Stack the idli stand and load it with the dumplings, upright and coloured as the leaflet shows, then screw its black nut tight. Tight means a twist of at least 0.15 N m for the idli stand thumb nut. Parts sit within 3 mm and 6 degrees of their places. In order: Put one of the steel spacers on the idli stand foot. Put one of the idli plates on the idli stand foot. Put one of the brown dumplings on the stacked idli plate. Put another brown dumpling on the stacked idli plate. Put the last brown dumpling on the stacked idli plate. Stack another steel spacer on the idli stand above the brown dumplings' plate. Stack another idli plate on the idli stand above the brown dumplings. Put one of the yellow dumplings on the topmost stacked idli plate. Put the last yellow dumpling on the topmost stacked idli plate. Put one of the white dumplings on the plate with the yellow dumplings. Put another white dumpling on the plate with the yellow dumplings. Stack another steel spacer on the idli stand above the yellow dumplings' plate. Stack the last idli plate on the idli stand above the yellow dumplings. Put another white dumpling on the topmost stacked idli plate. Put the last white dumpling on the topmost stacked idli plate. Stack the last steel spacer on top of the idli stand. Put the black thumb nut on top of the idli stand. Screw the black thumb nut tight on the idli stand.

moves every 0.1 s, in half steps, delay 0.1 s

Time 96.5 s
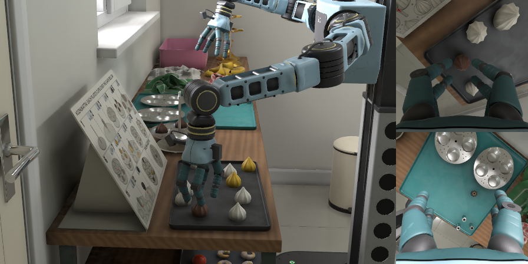C518 R512591776471594482448500585112t519434631i519566631m481566631r481434631e594557819 L500632543500600500555500584033t519524631i519475631m481475631r481525631e569564573

hold
hold
hold
L503504503
L503512503
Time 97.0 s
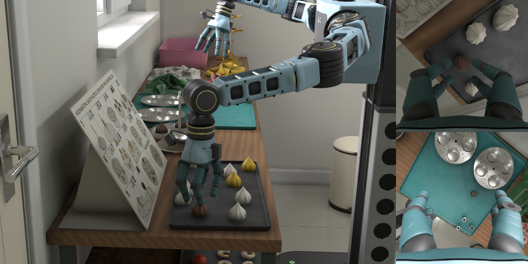C518 R511591776471594482448500585112t519434631i519566631m481566631r481434631e594557819 L499632544500600500555500584033t519524631i519475631m481475631r481525631e569564573

L503526503
L501538503500502500500
L501538503
L502532501
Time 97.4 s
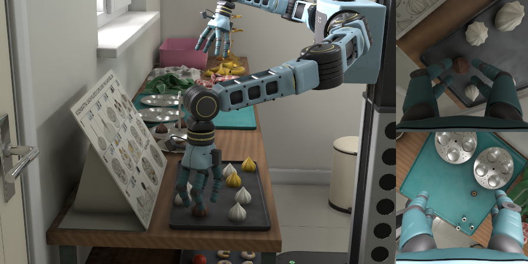C518 R512591776471594482448500585112t519434631i519566631m481566631r481434631e594557819 L499635544500600500555500584033t519524631i519475631m481475631r481525631e569566573

L502518501499500502500
hold
hold
Lt500495500i500505500m500506500r500495500
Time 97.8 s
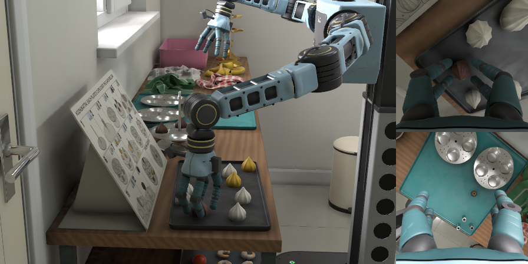C518 R511591776471594482448500585112t519434631i519566631m481566631r481434631e594557819 L499639544500600500555500583033t519524631i519475631m481475631r481525631e568567574

Lt500489500i500511500m500512500r500489500
Li500511500m500512500r500489500
Lt500490500i500511500m500510500r500489500
Lt500499500i500503499m500504499r500497499
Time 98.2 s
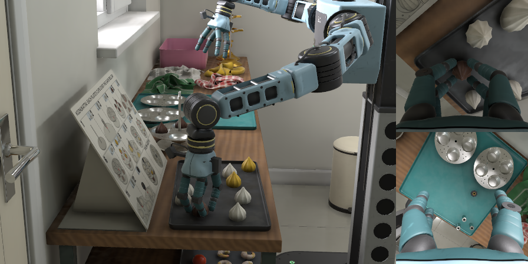C518 R511591776471594482448500585112t519434631i519566631m481566631r481434631e594557819 L499639544500600500555500583016t519516631i519483631m481484632r481517631e568567574

Lt500497498i500507497m500508496r500493497
hold
Li500506497m500507497
Lm500506498r500494498
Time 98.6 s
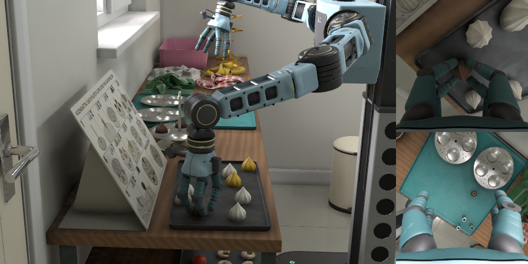C518 R511591776471594482448500585112t519434631i519566631m481566631r481434631e594557819 L499640544500600500555500583014t519515630i519485631m481485631r481516631e568567574

Lm500505498
hold
hold
L501486503e498488499
L502470507
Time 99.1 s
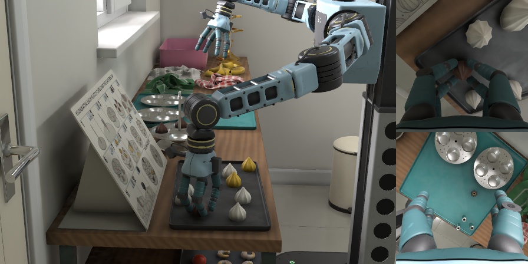C518 R511591776471594482448500585112t519434631i519566631m481566631r481434631e594557819 L499639544500600500555500583014t519515630i519485630m481485631r481516631e568567574

L500446523500502500500
L498428544500506500500
L494426578500510500500
L491436607500512500500
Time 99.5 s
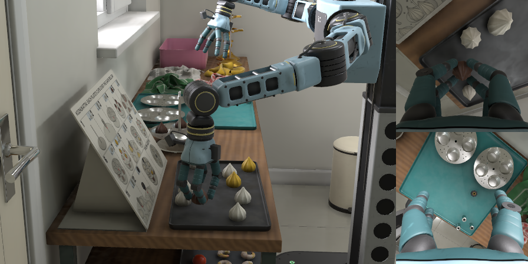C518 R511591776471594483448500585112t519434631i519566631m481566631r481434631e594556819 L499632548500600500556500583014t519515630i519485630m481485631r481516631e570564572

L487456631500514500500
L485470643501516498500
L485482649501516498500
L484488651503516499500
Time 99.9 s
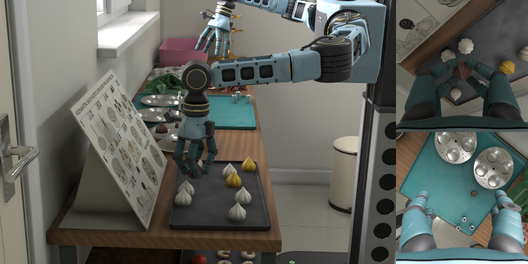C518 R512591776471594482448500585112t519434631i519566631m481566631r481434631e594556819 L496625567500600499563501578014t519515630i519485630m481485631r481516631e573561571

L484490653503516499500
L486492654502518501500
L486492652502518501500
L486492652502516501500
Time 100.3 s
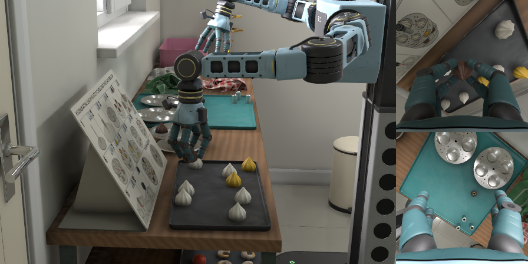C518 R511591776471594482448500585112t519434631i519566631m481566631r481434631e594556819 L493624590500600499569501572014t519515630i519485630m481485631r481516631e568562573

L485492649502516501500e439508543
L485492649500516500500e435504550
L485492649500518500500
L485492649500518500500
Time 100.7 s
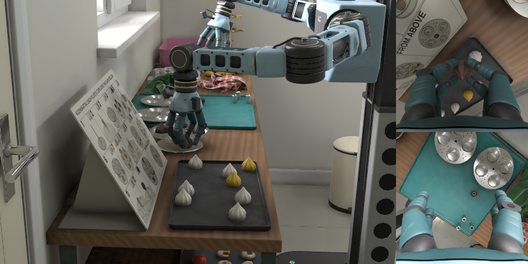C518 R511591776471594483448500585112t519434631i519566631m481566631r481434631e594556819 L490623613500600499575500566014t519515630i519485630m481485631r481516631e560563579

L485492649502516501500
L486494647502516501500
L486500639502516501500
L488506627502514501500
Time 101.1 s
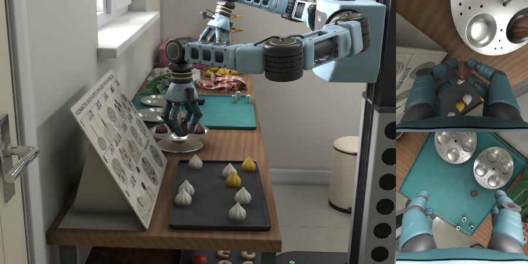C518 R511591776471594483448500585112t519434631i519566631m481566631r481434631e594556819 L487622636500600500581500559014t519515630i519485630m481485631r481516631e549565589

L492512597502510501500
L496516566502508501500
L499514535
hold
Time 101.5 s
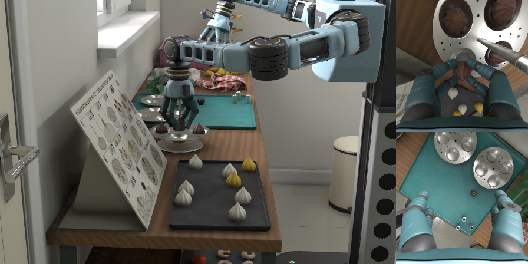C518 R511591776471594482448500585112t519434631i519566631m481566631r481434631e594556819 L485624652500600500584500554014t519515630i519485630m481485631r481516631e542566599

hold
L502500501t499497499i500504499r500493497
hold
hold
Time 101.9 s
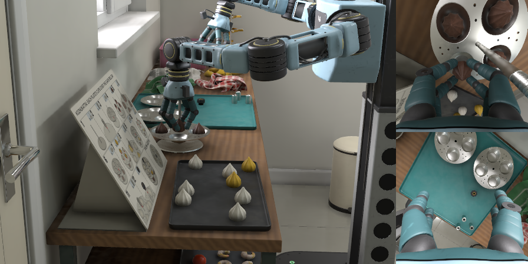C518 R512591776471594482448500585112t519434631i519566631m481566631r481434631e595556819 L485625653500600500585500553014t519515630i519485630m481485631r481516630e541567601

hold
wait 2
L501500496
hold
hold
